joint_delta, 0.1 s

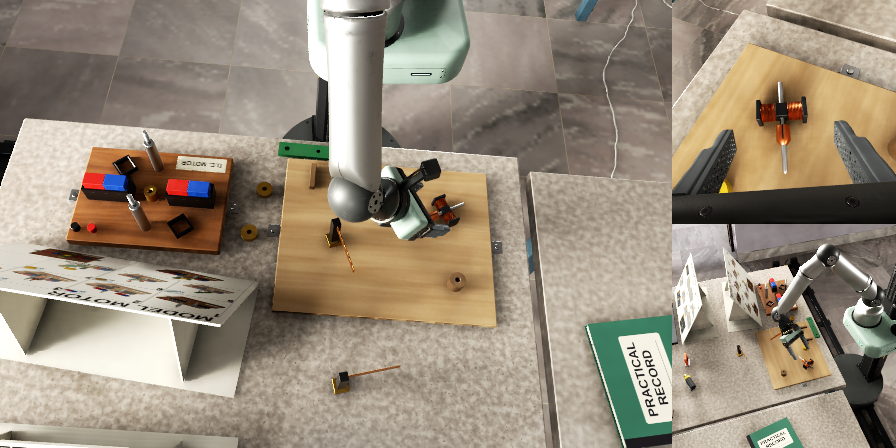R joints 18 38 13 108 35 63 37, 472 80 68, -27 65 -72, 92 38 1, 82. Torso joints 486. Base. Camera 911 -154 923, -43 8 -90, 5 100 6

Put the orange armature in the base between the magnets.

R497503501506503490498500 B500500500
